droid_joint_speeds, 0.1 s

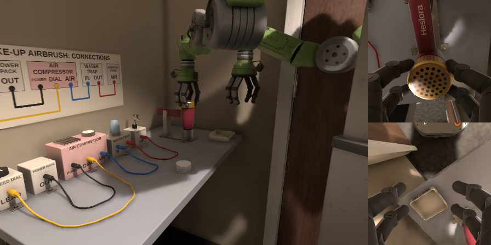R joints -17 -42 90 67 114 155 41, 396 -100 994, 0 0 -100, 0 100 0, 62, tips 18 -39 147, 18 39 147, -18 39 147, -18 -39 147. L joints -18 20 65 12 40 -119 173, 591 35 966, 0 0 -100, 42 -91 0, 39, tips 19 28 146, 18 -28 146, -18 -28 146, -18 28 146. Torso joints 770. Base. Camera -240 494 1107, 86 -46 -23, -47 -88 0

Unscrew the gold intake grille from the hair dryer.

[0.00, 0.00, 0.00, 0.00, 0.00, 0.00, 0.00, 0.51, 0.000, 0.000, 0.000, 0.000, 0.000, 0.000, 0.000, 0.000, 0.000, 0.000, 0.000, 0.000, 0.00, 0.00, 0.00, 0.00, 0.00, 0.00, 0.00, 0.64, 0.001, 0.026, 0.004, 0.000, -0.025, 0.003, 0.000, -0.024, 0.003, 0.000, 0.023, 0.003, 0.000, 0.000, 0.000, 0.00]
